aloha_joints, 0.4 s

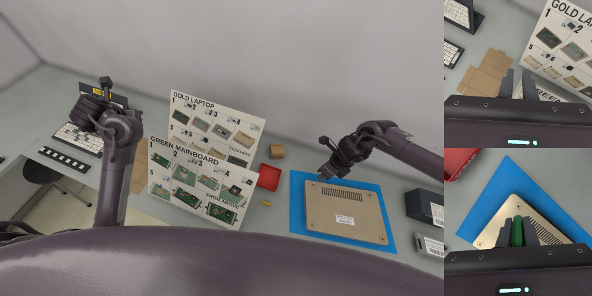R joints 57 60 -83 83 -65 -14 -110, 452 -365 124, 0 0 -100, 63 -78 0, 18. L joints 4 9 0 123 67 -95 123, 495 330 329, 56 6 -83, 10 -99 0, 14. Torso joints 916. Base. Camera 124 5 812, 52 5 -85, 9 -100 0
[0.066, 0.162, 0.006, 2.142, 1.161, -1.662, 2.140, 0.13, 0.989, 1.046, -1.452, 1.457, -1.138, -0.237, -1.913, 0.16, 0.916, 0.000, 0.000, 0.000]

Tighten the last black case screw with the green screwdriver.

[0.066, 0.162, 0.006, 2.141, 1.161, -1.662, 2.140, 0.13, 1.008, 1.041, -1.491, 1.449, -1.119, -0.224, -2.198, 0.00, 0.916, 0.000, 0.000, 0.000]
